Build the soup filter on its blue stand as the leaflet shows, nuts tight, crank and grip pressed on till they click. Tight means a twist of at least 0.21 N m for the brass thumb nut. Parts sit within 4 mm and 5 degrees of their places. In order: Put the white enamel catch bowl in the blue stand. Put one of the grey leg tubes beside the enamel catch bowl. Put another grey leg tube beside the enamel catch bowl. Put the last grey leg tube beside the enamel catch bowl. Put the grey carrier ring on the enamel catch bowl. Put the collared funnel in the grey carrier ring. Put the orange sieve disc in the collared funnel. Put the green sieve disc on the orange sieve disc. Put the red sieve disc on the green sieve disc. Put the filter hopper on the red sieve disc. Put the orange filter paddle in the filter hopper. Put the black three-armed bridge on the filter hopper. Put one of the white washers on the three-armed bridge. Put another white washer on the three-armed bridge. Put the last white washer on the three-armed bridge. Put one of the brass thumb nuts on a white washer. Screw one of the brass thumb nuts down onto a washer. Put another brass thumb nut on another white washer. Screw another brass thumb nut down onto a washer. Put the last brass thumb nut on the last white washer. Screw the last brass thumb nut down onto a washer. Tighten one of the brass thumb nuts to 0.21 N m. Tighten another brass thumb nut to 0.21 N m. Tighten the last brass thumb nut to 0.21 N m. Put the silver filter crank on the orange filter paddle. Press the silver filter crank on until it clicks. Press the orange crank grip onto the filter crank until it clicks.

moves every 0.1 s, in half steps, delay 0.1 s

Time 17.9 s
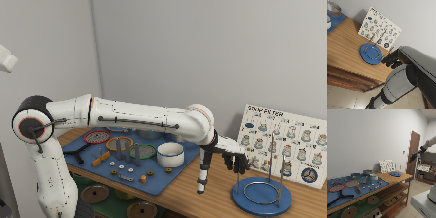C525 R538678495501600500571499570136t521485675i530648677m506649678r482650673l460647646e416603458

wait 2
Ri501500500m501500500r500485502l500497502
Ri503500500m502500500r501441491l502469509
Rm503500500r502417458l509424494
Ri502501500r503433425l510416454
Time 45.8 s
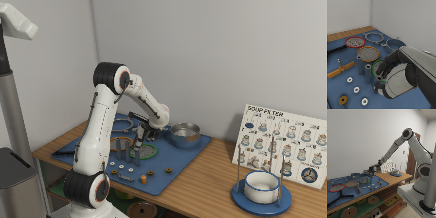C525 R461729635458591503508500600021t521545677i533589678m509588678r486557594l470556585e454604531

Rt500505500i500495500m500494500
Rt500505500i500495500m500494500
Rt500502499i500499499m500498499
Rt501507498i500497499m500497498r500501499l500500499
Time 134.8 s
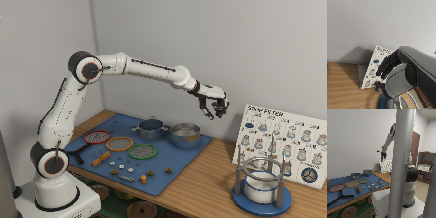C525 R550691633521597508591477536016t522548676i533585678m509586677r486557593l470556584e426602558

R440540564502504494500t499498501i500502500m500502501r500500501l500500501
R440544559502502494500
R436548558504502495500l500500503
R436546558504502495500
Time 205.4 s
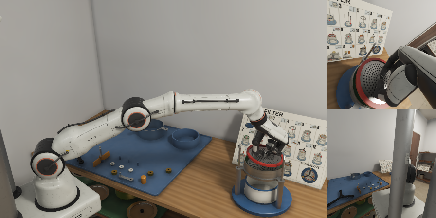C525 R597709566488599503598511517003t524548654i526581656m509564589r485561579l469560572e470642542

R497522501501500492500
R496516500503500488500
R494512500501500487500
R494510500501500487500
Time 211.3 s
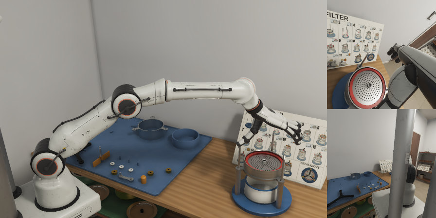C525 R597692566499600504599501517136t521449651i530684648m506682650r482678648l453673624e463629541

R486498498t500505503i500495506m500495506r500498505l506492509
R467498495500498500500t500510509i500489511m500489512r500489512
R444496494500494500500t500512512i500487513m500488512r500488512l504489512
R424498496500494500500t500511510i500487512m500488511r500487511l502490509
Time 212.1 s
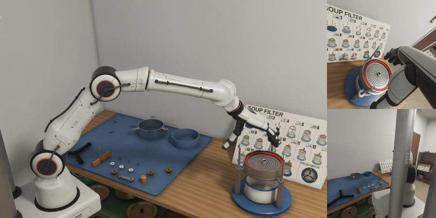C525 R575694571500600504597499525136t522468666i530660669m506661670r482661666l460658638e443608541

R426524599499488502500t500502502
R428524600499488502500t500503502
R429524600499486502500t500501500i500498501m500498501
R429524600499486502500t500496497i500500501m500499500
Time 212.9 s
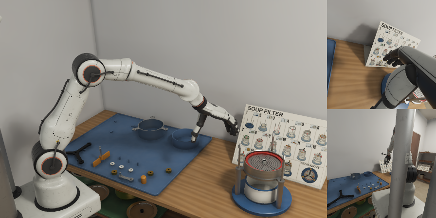C525 R544705614500600502590500543136t522474669i530659671m506658672r482659667l460656639e430602553

R429526600502488501500t499500500i500499500
R429526600502488501500
R429524596500488500500
R428524598500486500500
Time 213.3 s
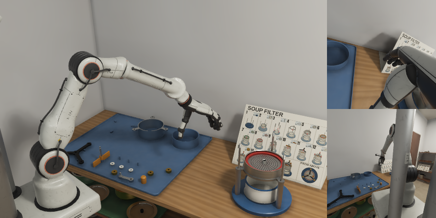C525 R529711636500600501586500551136t521474670i530658671m506659672r482659667l460656639e427603560

R429524600502486501500
R430526599502488501500
R431524597502488501500
R431524597502488501500
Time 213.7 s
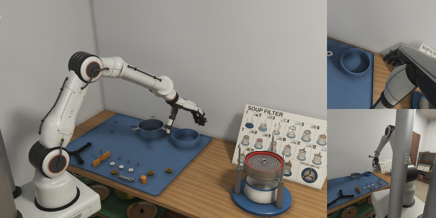C525 R514717658500600500581500559136t521474670i530658671m506659672r482659667l460656639e425606570

R430524599502488501500
R430524599500488500500
R431524597501488498500
R430524599503488499500
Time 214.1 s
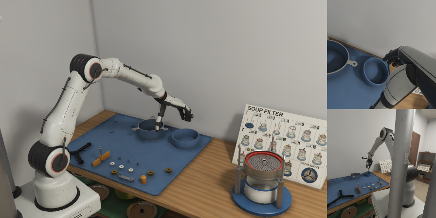C525 R499723680500600499575501566136t521474670i530658671m506659672r482659667l460656639e423612581

R434524596503488499500
R436522590503488499500
R443520578503490499500
R446520571
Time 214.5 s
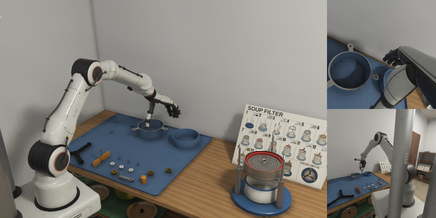C525 R484729701500600499569501572136t521474670i530658671m506659672r482659667l460656639e420621592

R452520562502498501500
R459518550502498501500
R468514539
R475510528
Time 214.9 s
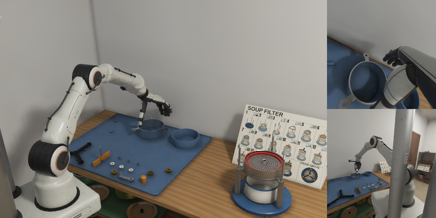C525 R474733714500600499567501574136t521474670i530658671m506659672r482659667l460656639e418628600

R484504517
R491500507
R498498499
hold
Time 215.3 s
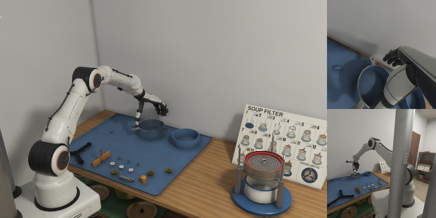C525 R471735718500600499567500574136t521474670i530658671m506659672r482659667l460656639e417630601

hold
hold
hold
R502496494
hold
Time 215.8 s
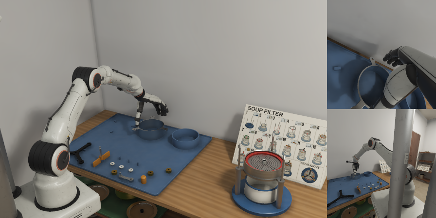C525 R471735718500600500567500574136t521474670i530658671m506659672r482659667l460656639e417629601

hold
hold
R502512496
R502526494500498500500
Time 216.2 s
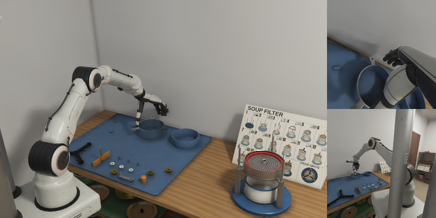C525 R471735718500600500567500574136t521474670i530658671m506659672r482659667l460656639e417630601

R503540493
R500542494
R500540496
R501530498
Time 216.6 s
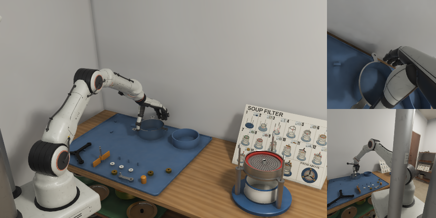C525 R472743717500600499567501574136t521474670i530658671m506659672r482659667l460656639e418632603

R501520498
R499512497
R499504497
hold
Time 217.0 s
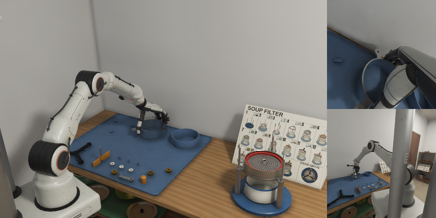C525 R472749717500600500567500574136t521474670i530658671m506659672r482659667l460656639e419635604

hold
hold
Rt500505503i500496503m500495503r500495503l500496503
hold
Rt500505503i500494503m500495503r500495503l500495504
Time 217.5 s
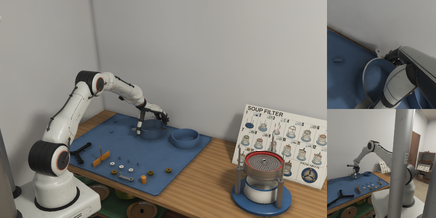C525 R472749717500600500567500574136t521477671i530656673m506656674r482657669l460654641e419635604

Rt500500499i500498501m500495503r500495503l500495503
Rm500495502r500495502l500495503
Ri500499500m500495501r500494501l500495503
Rt500499500m500495501r500495500l500498502
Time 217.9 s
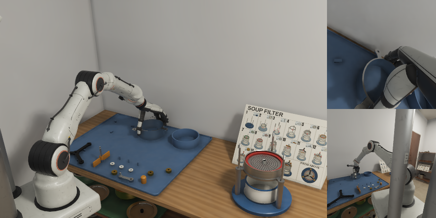C525 R472749717500600500567500574136t521477671i530656674m506650677r482650672l460648645e419635604

Rt500503501i500495502m500499500l500498502
Rt500515504i500489504m500496501
Rt500527506i499483505m500493501
Rt500529505i499481505m500490501r500501500
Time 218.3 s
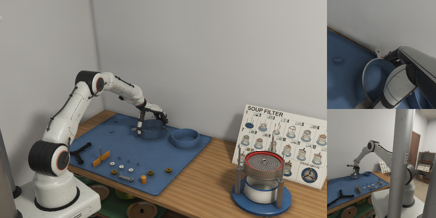C525 R472749717500600500567500574136t521481672i530653675m506649678r483646672l460645647e419635604

hold
Rm500489501
Ri499481505
hold
R503496499
R503490499
R501480498
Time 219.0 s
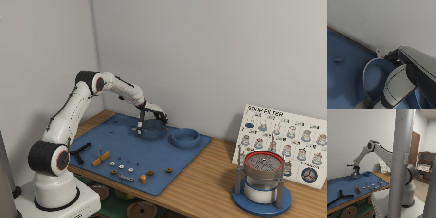C525 R472748717500600499567501574136t522484673i530652674m506649677r483647672l460645647e419635604

R501466498
R507452490
R520436474500502500500
R538428451500506500500
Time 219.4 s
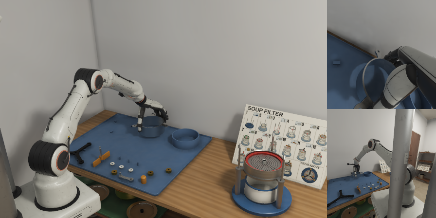C525 R473741715500600500567500574136t522483673i530652674m506649677r483647672l460645647e418632602

R558430429500508500500
R569438414500508500500
R573440409500508500500
R573438409499510502500t499525504m501488501
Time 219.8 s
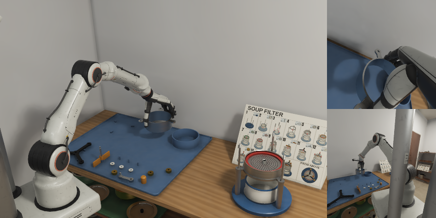C525 R487726698501600501571499570136t522483673i530652675m505649677r483647672l460645647e421617588

R573438409497510501500
R572438411497510501500
R572438411497510501500
R572438411498508499500
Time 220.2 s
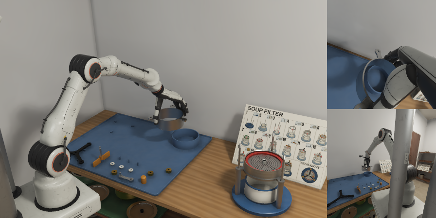C525 R501714682500600501576499565136t521483673i530652675m506649677r483647672l460645647e422611579

R572438411498508499500
R572438411499510502500
R572440413499510502500
R572438411498510499500
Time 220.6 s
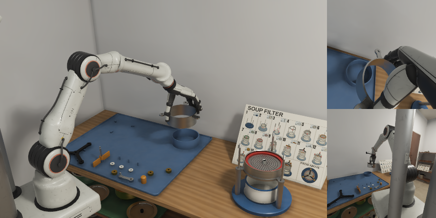C525 R517702663500600501580500560136t521483673i530652675m506649677r483647672l460645647e424605569

R572436413498508499500
R572436413498508499500
R572438411498510499500
R569440414498510499500
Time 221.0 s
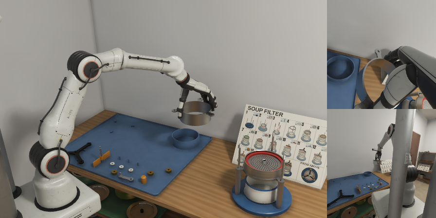C525 R533689644500600501584500555136t521483673i530652675m506649677r483647672l460645647e426603561

R569440414498510499500
R571440415498510499500
R572438413500508500500
R570440412500510500500t499524504
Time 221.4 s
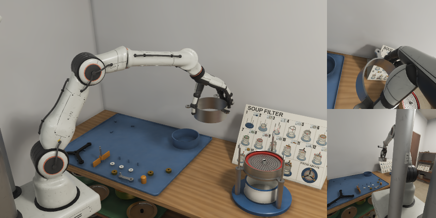C525 R550674623500600501588500548136t521483673i530652675m506649677r483647672l460645647e432603554

R572446411499514497500
R575456410499514497500
R576472408498510499500
R576492406498506499500
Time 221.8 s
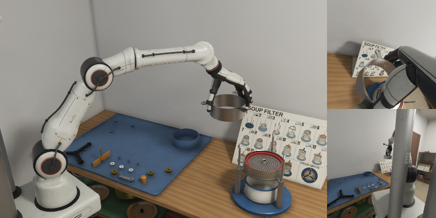C525 R567665603500600500592500540136t521483673i530652675m506649677r483647672l460645647e441608550

R578508403501504498500
R573524409501504498500
R567534418499506497500
R557538431
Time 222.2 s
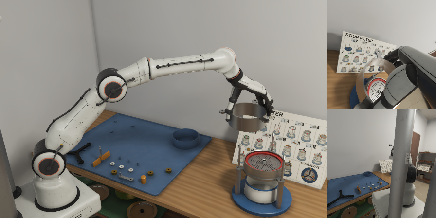C525 R581669585500600501593500538136t521483673i530652675m506649677r483647672l460645647e451615546

R550534439499504497500
R541528448499504497500
R532522459501504498500
R523514471
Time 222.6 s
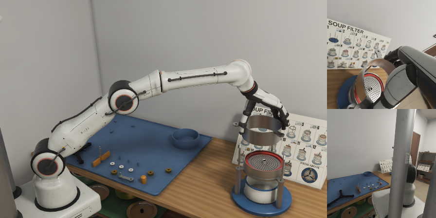C525 R592677572500600500594500535136t521483673i530652675m506649677r483647672l460645647e460626542

R516508477499502497500
R507504488
hold
R498496499
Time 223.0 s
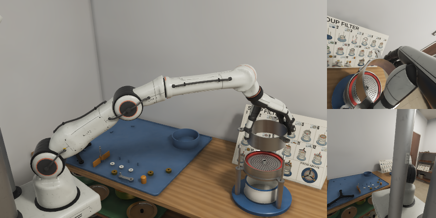C525 R596680568500600501594499534136t521483673i530652675m506649677r483647672l460645647e464630541

hold
hold
R496508500
R495520502499502502500
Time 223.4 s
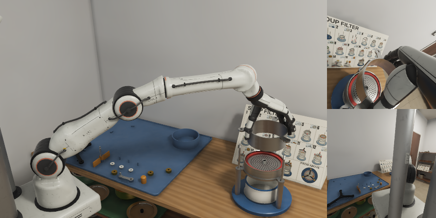C525 R596680568501600500594499534136t521483673i530652675m506649677r483647672l460645647e464631541

R495532502t499523504m500488502
R495536502
R493534501498500499500
R496526500
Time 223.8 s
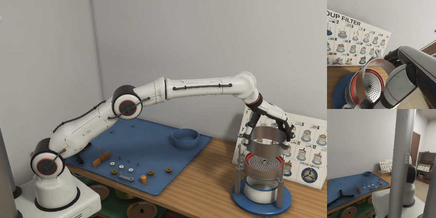C525 R595688568499600500594501533136t521483673i530652675m506649678r483647672l460645647e463630541

R496516500
R496510500
hold
hold
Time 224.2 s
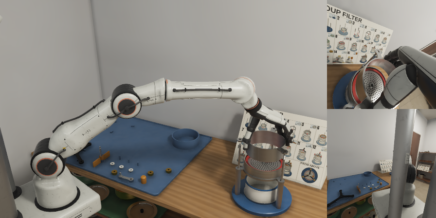C525 R595692569500600499594500533136t521483673i530652675m506649678r483647672l460645647e463629541

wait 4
R493498501
hold
hold
hold
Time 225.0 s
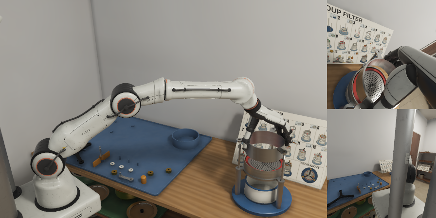C525 R595692569500600499594500533136t521483673i530652675m506649678r483647672l460645647e462628541

hold
R500498500
R501500498
R500502500
R498502499
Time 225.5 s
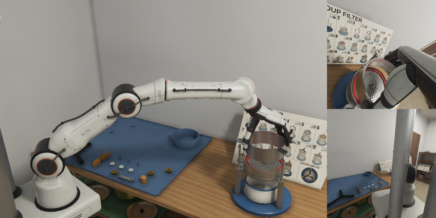C525 R595693569500600499594501533136t521483673i530652675m506649678r483647672l460645647e463629541

R496500500t498522504m501487501
R496500500
R496500500
R497504501
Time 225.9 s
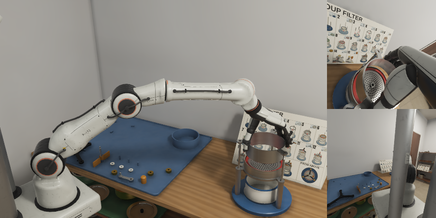C525 R595694569500600499594500533136t521483673i530651675m506649678r483647672l460645647e463629541

R498504499
R498504499
R496504498
R496504500
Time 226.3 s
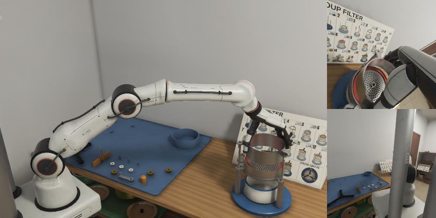C525 R596696569500600499594501533136t521483673i530651675m506649678r483647672l460645647e463629541

hold
hold
hold
R497498501
R497502501
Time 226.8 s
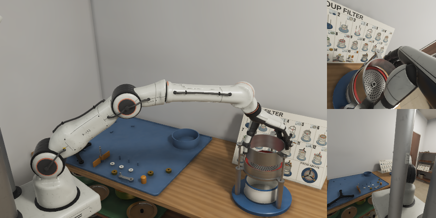C525 R595697569500600499594500533136t521483673i530651675m506649678r483647672l460645647e463629541

R497504501
R496506498
R496504498
R497504501500502500500
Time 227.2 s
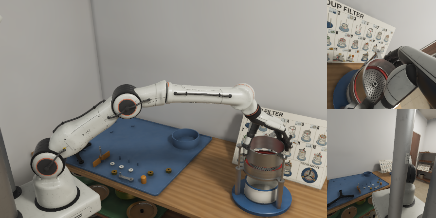C525 R595699569500600499594501533136t521483673i530651675m506649678r483647672l460645647e463629541

R497504501t500522504m500487502
R497506501
R497506501
R496508500
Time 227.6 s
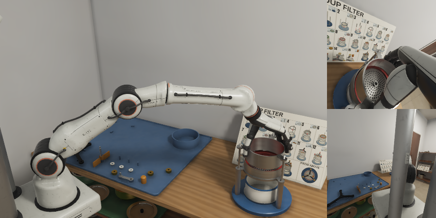C525 R596701569499600499595501533136t521483673i530651675m506649678r483647672l460645647e463630541

R496508500
hold
R498498499
R498498499
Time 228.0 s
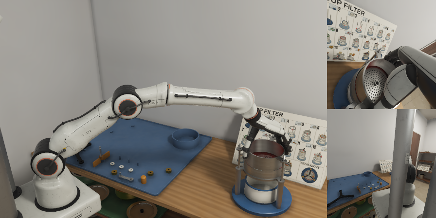C525 R596703569499600499594501533136t521483673i530651675m506649678r483647672l460645647e463630541

R496502500498502499500
hold
hold
R498498499500500500500t502518504i499485505m500489501
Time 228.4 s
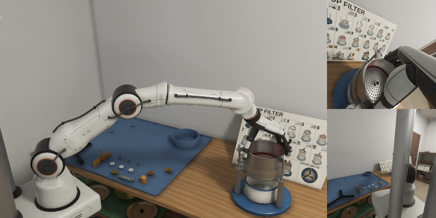C525 R595703569500600499595501532136t520483673i530651675m506649678r483647672l460645647e463629541

Rt501507502i499494502m500495501
Rt499500500i500499500m500501500
R496498500t499499499i500500499m500502499r500501500l500501499
R496498500t499499499i500501499m500502499r500503500l500502498
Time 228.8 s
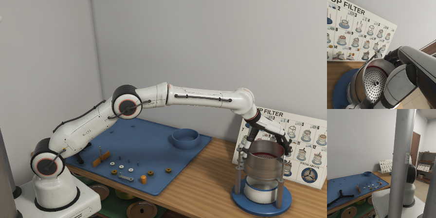C525 R596703569500600499594501533136t521481672i530653674m506650678r483647672l460645647e463630541

Rt500499499i500502499m500502499r500503500l500504498
Rt500496497i500504497m500504497r500505499l500506497
Rt501494497i500505497m500508494r500509495l500508495
Rr500511494l500507495
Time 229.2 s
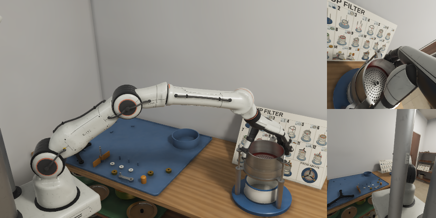C525 R595703569500600499595501532136t520476669i531657671m506655674r482654671l460652643e463630541

Rt501498500m500505497
Ri499501500r500503498l500504497
Rt500499500
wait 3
R497494501
R497488501
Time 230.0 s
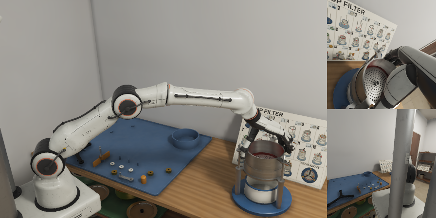C525 R595703569499600499595501532136t521473669i530659670m505660671r482661666l461656640e463630541

R498480499
R496472498
R496454498
R496434500
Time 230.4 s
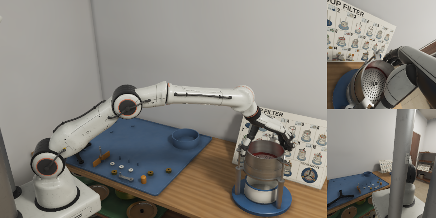C525 R596700569500600499595501532136t521473669i530659670m505660671r482661666l461656640e463629541

R484426506
R466434514
R453452519
R448468521
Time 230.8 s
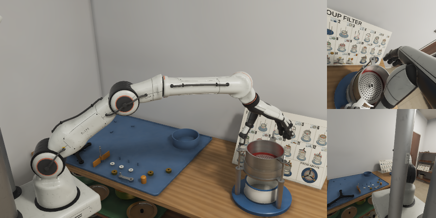C525 R592686570500600499595501532136t521473669i530659670m505660671r482661666l461656640e460625542

R450480520
R458486517
R475490509
hold
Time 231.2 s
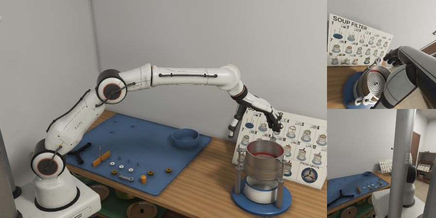C525 R582681575500600499595500532136t521473669i530659670m505660671r482661666l461656640e449614543

hold
hold
hold
Rt500500501i499499501m500494501r500499500
